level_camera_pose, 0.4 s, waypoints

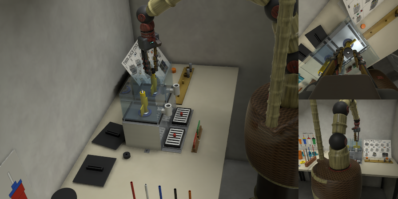R -72 865 1468, 1 100 -1, 81 0 59, 34. Base. Camera 1164, -6 58 81, 100 10 0
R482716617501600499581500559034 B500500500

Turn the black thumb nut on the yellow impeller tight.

R482716618500600499596500472025
